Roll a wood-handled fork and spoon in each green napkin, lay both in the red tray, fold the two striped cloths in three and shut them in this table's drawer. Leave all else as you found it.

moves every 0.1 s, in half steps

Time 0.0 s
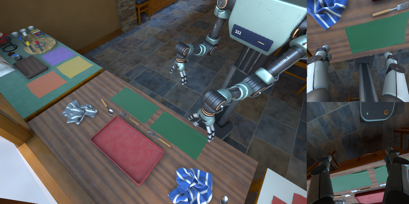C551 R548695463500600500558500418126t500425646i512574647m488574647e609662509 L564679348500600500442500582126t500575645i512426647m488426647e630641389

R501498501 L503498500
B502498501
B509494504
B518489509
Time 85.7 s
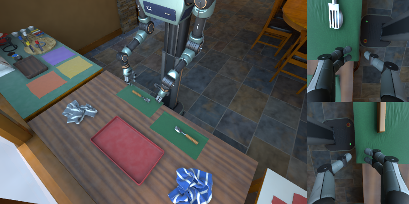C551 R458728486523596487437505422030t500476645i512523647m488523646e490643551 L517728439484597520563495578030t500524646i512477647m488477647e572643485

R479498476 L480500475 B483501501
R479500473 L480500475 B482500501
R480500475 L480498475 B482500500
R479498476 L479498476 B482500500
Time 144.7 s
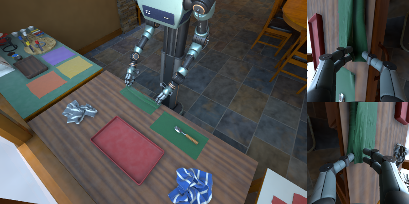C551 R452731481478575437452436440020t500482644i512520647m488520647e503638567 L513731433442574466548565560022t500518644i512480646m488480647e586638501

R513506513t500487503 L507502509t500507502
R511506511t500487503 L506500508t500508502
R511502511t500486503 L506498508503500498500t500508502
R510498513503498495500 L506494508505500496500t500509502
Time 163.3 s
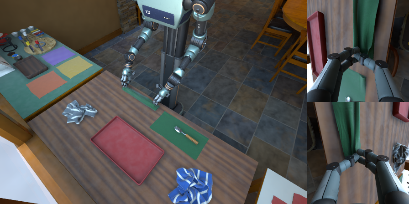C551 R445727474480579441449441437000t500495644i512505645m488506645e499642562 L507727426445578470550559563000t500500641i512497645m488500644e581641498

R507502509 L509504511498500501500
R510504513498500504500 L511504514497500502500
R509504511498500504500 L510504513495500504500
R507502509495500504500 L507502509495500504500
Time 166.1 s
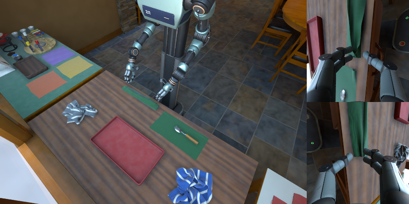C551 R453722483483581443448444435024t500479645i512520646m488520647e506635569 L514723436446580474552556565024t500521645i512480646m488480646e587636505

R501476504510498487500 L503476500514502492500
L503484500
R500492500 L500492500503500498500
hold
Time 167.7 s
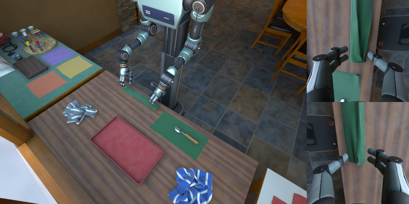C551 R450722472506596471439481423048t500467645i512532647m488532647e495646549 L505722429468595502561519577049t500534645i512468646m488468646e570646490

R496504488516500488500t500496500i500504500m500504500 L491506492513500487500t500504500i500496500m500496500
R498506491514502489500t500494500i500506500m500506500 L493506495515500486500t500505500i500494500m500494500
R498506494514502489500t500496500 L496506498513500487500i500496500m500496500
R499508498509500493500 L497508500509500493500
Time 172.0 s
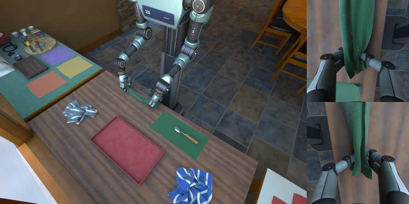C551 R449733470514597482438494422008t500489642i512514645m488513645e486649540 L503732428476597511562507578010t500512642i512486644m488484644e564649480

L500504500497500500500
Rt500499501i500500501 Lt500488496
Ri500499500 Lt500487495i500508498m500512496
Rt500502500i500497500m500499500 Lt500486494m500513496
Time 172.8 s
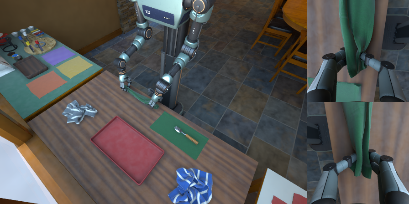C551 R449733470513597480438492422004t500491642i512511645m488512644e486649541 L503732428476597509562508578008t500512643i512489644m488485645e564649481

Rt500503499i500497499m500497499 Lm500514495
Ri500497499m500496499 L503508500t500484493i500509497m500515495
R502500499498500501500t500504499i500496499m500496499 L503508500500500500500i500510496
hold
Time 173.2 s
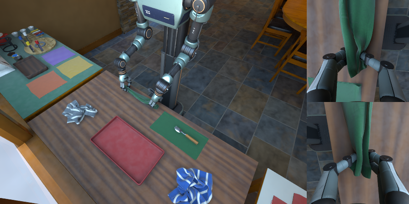C551 R449733470512597480438492422003t500491643i512511645m488511645e486649541 L503732428475597509562509578008t500512643i512490644m488485646e564649481

Lm500515494
R500500500 Lt500483492
Rt500505498m500495499 Lt500499500i500500501m500503499
Lt500491497i500505499m500509497
Lt500484492i500511495m500515494
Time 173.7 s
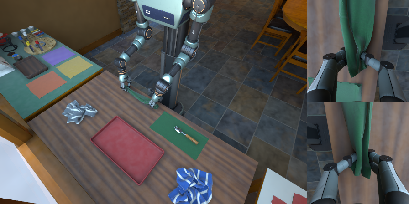C551 R449733470512597479438491422003t500491643i512511645m488511645e487649541 L503732428475596509562509578008t500513644i512490645m488485646e564649481

Rt500507497i500494498m500494498 Lt500483492i500512495
Rt500510496i500492497m500492497
Rt500512495i500491496m500490496
Rt500513494i500489496m500489496
Rt500515493i500487495m500487495
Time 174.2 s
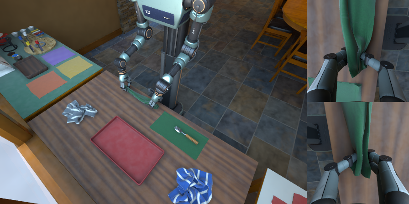C551 R449733470512597479438491422001t500492643i512510645m488510645e487649541 L503732428475597509562509578007t500512644i512491644m488485646e564649481

Rt500516491i500487494m500486494
Rt500516492i500486494
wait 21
R500492500498500501500 L503502500498500501500
R500484500497500502500 L503496500495500504500
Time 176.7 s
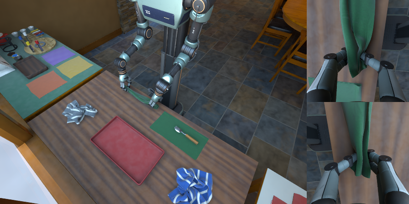C551 R449733470512597479438491422001t500492643i512510645m488510645e487649541 L503732428475596508562509578007t500512644i512492644m488485645e564649481

R499480498495500504500t500514493i500488495m500488495 L503490498494500505500
R497482500494500505500t500508497i500493498m500493498 L502486496492500503500m500515495
R497482500494500505500t500505498i500495499m500495499 L499486496492500503500t500485493i500509496m500513495
R497482500494500505500i500495498 L498484497494500505500i500510496
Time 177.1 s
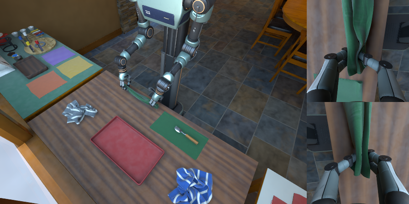C551 R448729470509597476438487423001t500492644i512510646m488510645e489648544 L503730427473596505562514577000t500508642i512492644m488491644e565648484

R498482497494500505500t500506497m500494498 L498486494495500504500m500510496
R498484497494500505500t500507497i500494497 L497486492495500504500t500486493i500511496
R496486495495500504500i500494498 L497486492494500505500
R495488497494500505500 L495486494494500505500i500512495
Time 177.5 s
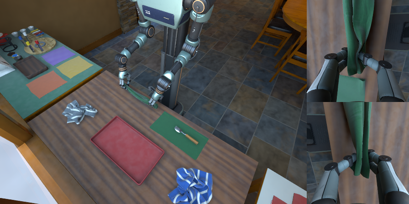C551 R447726469506596472439481423001t500491644i512510646m488510646e491648545 L502727425470595501561519576000t500508643i512492645m488492644e566648485

R492488493491500507500 L493488491491500507500t500485493m500511496
R490488490487500510500 L489488486487500510500
R484488482484500512500 L487488480484500512500
R479488476484500512500 L482488474484500512500t500485492i500513495
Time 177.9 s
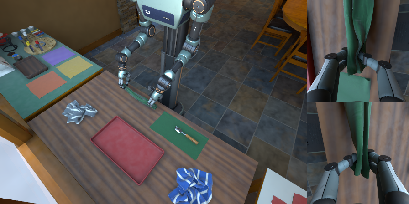C551 R445724466500593464440471425001t500491644i512510646m488510646e493647546 L499724422463593493560529574000t500508643i512492645m488492645e567647486

R474488470484500512500 L478490469484500512500t500484492m500512495
R473490465484500512500 L473490465484500512500
R470492465485500514500 L470490462484500512500
R469492463485500514500 L470492462484500512500i500514494
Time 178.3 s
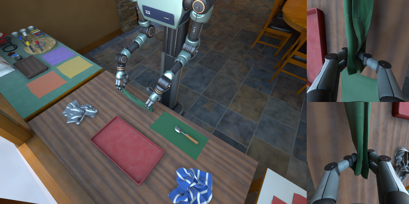C551 R439722459492588454443458429001t500491644i512510646m488510646e491648545 L493723415456588483557542571000t500508644i512492645m488492645e566648485

R470494465484500512500 L474494464484500512500
R474496467484500512500 L477496467484500512500
R477498470486500511500t500509496i500492497m500493497 L477498470486500511500
R478500472486500511500t500511495i500490496m500491496 L478500472486500511500
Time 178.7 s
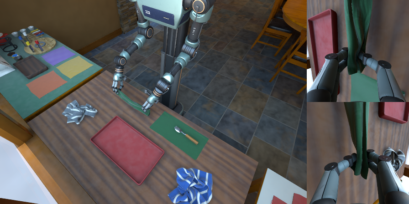C551 R433721451484582445448446434001t500492644i512510646m488510646e488648543 L488722407448582474553554565000t500508644i512492646m488492645e565649481

R476500473486500511500t500513494i500489495m500489496 L478500472486500511500
R476500473486500511500t500507497i500493497m500494498 L478500472486500511500
R476502473486500511500t500508497m500493498 L478502472486500511500m500513494
R479504473486500511500t500510495i500491496m500491496 L479502473486500511500
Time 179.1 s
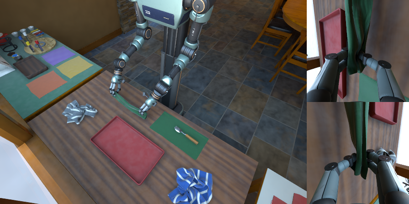C551 R428722445479575437452436440001t500492644i512510646m488510646e485649541 L482722401442574466548564560000t500508644i512492646m488492645e563649478

R478504472486500511500t500512494i500489495m500489495 L479506473486500511500
R479506473486500511500t500514493i500488495m500488495 L478506472486500511500
R479506473486500511500t500509497i500492497m500492497 L479508473486500511500
R479508476486500511500t500507497i500493497m500494497 L480506475486500511500
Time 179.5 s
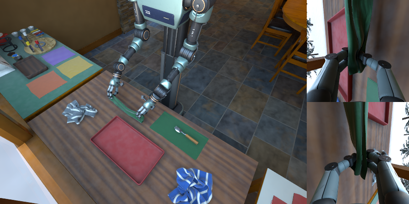C551 R423723438473566430458427447001t500492644i512510646m488510646e481650537 L477724395437566459543573553000t500508644i512491646m488492645e561650473

R486504485 L489504486
Rm500493497
L501498502498500501500
hold
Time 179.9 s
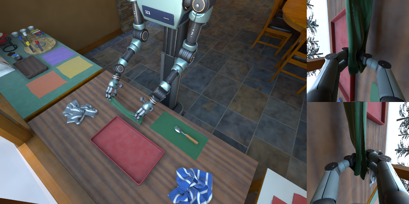C551 R421724436471563428460424449001t500492644i512510646m488510646e479650536 L476724393435562457541577550000t500508644i512491646m488492645e559650471

hold
hold
hold
hold
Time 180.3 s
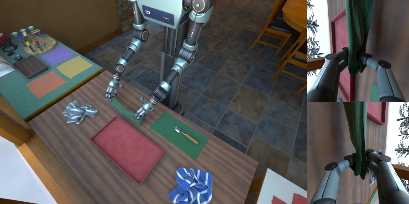C551 R421724436471563428460424449001t500492644i512510646m488510646e479650536 L476725393435562457540577550000t500508644i512491646m488492645e559650471

hold
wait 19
Re504508502 L503496500e502508503
R501496502e507516505 Le503516508
Re511522507 Le506524511
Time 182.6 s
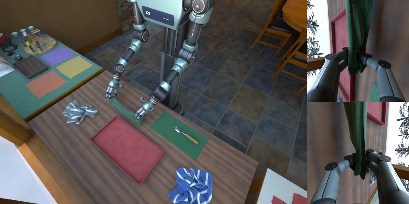C551 R421724436471563428460424449001t500492644i512510646m488510646e480651536 L476724393435562457540577550000t500508644i512491646m488492645e560651472

Re512528509 L501496502e504528512
Re512532509 Le505532513
Re513536510 Le507538515
R498496501498500501500e515540509 Le505540516
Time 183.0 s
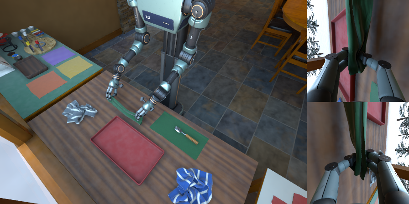C551 R421724436471563428460424449001t500492644i512510646m488510646e482658538 L476724393435562457540577550000t500508644i512491646m488492645e561658475

Re513542507 Le504542515
Re513540507 Le503540513
Re512540506 Le503540513
R501498502e512542503 Le501542512
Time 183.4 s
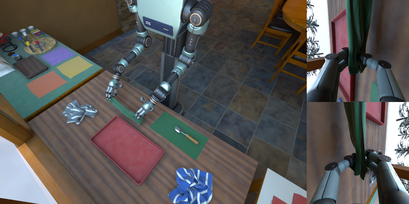C551 R421723436471563428460423450001t500492644i512510646m488510646e485666539 L476724393435562457541577550000t500508644i512491646m488492645e562666478

Re511540501 Le500540510
Re508534501 Le499534508
Re507528499 L501498502e499528506
Re504524499 L501500502e498524504
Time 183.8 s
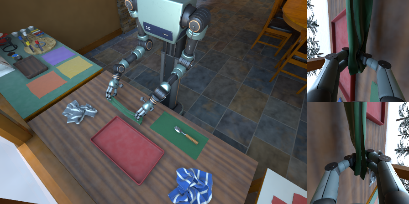C551 R421723436471563428460423450001t500492644i512510646m488510646e487673540 L476724393435562457540577550000t500508644i512491646m488492645e562674480

R501500502e504518499 Le500518503
Re502512499
hold
hold
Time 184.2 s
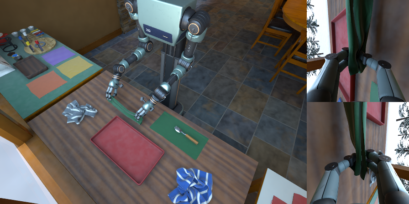C551 R421724436471563428460423450001t500492644i512510646m488510646e488676540 L476724393435562457540577550000t500508644i512491646m488492645e562676480

hold
hold
hold
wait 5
R497496500492498503500 L499496498495502507500
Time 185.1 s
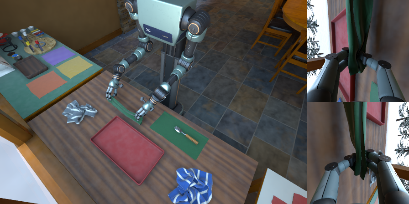C551 R421724436471563428460423450001t500492644i512510646m488510646e488676540 L476724393435562457540577550000t500508644i512491646m488492645e562676480

R496494498486494508500 L498494497490506513500
R496496498482494509500 L499494496488508514500
R499496498482494509500 L499492496487506515500
R499496498482494509500 L499494496487506515500t500484491i500515493
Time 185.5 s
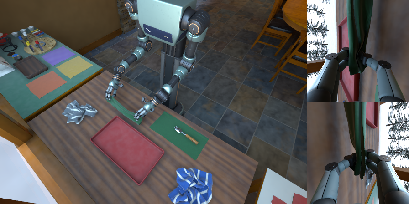C551 R420723435471551419467415458001t500492644i512510646m488510646e486676543 L475723392426551455534585541000t500508644i512491646m488492645e565676479

R497494500482492509500 L500494497487506515500
R497496500482492509500 L499496498488508514500
R497496500482494509500 L500496500488508517500
R500498500482494509500 L502496499488506517500
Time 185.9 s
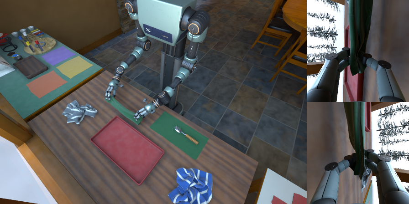C551 R419722435472538412475409468001t500492644i512510646m488510646e483677546 L474722391419538455526591532000t500508643i512491646m488492645e568677477

R501498502482494509500 L503498500487506515500
R501498502483494511500 L500498503485506514500
R501498502484498512500 L501498502485502514500
R504498502484500512500 L502498503484500512500
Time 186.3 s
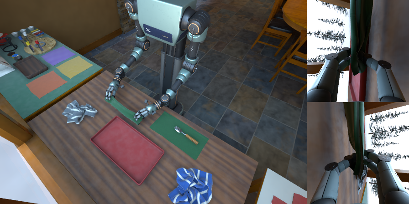C551 R419722435472526408483404478001t500492644i512510646m488510646e481677547 L474722391415526454517596522000t500508643i512491646m488492645e570677475

R504498505484500512500 L504498505484500512500
R504498505484500512500 L502498506484500512500
R504498505484500512500 L502498503484500512500
R505500503484500512500 L501498504484500512500
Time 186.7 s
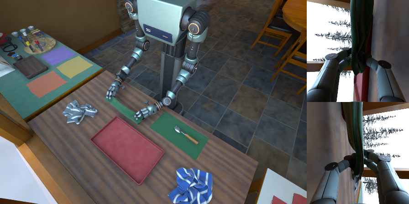C551 R420722435470513405491401489001t500492644i512510646m488510646e481677546 L474722392413514452509599511000t500507643i512491646m488492645e569677475

R504498505484500512500 L504498505484500512500
R504496505 L505498506
R504496505497500505500 L505498506495498504500
R507498505 L505498509
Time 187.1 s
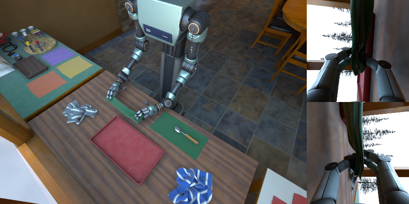C551 R421722436470507405496400494001t500492644i512510646m488510646e480677545 L475722392413506451504600506000t500507643i512491646m488492645e569677474

R508500507 L505498509
R509498505 L505498509
R509498505 L503500510
R511500507 L504500512
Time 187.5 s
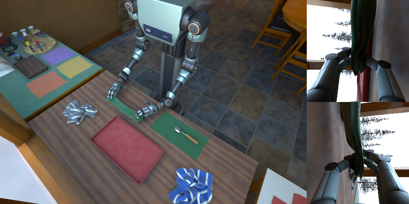C551 R422722437470507405496400494001t500492644i512510646m488510646e481677546 L476722394413507451504600506000t500507643i512491646m488492645e569677475

R512500509 L504498512
R513500507 L505498513
R513500507 L504500515
R515500509 L505500516
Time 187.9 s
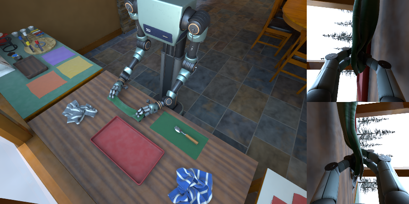C551 R425722438470507405496400494001t500492644i512510646m488510646e483676547 L476722396413507451504600506000t500507643i512491646m488492645e570677478

R513500510 L504500515
hold
R504498502
L501498502
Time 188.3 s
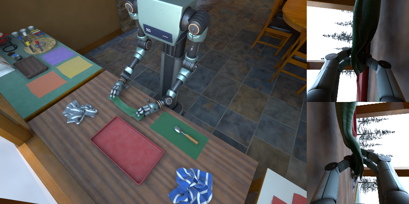C551 R426723439470507405496400494001t500492644i512510646m488510646e485676548 L477723398413506451504600505000t500507643i512491646m488492645e570676479

hold
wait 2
R505498503 L502498506
R509498505500500497500 L503498510502500499500
R511498507 L505498513
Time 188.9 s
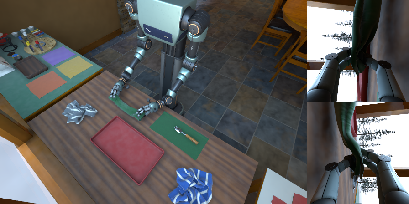C551 R427723439470507405496400494001t500492644i512510646m488510646e485676548 L477723399413507451505600506000t500507643i512491646m488492645e570676480

R511498507502500499500 L504498512
R511498507502500499500 L504498512502502499500
R509498505 L503498510
R509498505502500499500 L506500511502500499500
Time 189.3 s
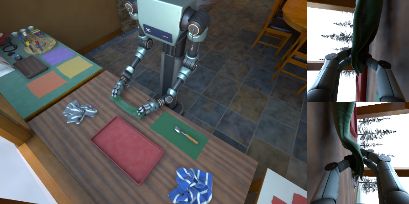C551 R429722440470508405494400493001t500492644i512510646m488510646e487675549 L478723401413509452506600507000t500507643i512491646m488492645e571676482

R509500505 L506498511
R509500508502500499500 L506498511502500499500
R509500508502500499500 L505498509
R507500509505500496500 L506500511505500496500
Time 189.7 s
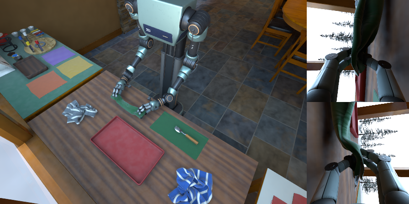C551 R431723441470510405493401492001t500492644i512510646m488510646e489675551 L478723403413510452507599508000t500507643i512491646m488492645e572675484

R507500509507500492500 L507500509506500495500
R507500509508500494500 L507500509508500494500
R509502511508500494500 L507502509508500494500
R509504511509500493500 L509504511511500494500
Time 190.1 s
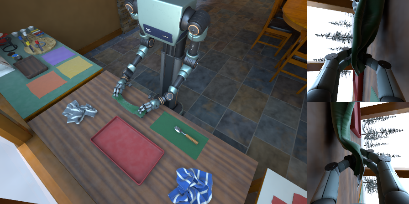C551 R432723443470515406490401487001t500492644i512510646m488510646e491674553 L480723405413515452510599513000t500507643i512491646m488492645e574674486

R507504509509500493500 L509504511509500493500
R507502509508500494500 L507502509509500493500
R507504509508500494500 L507504509508500494500
R507504509509500493500 L507504509508500494500
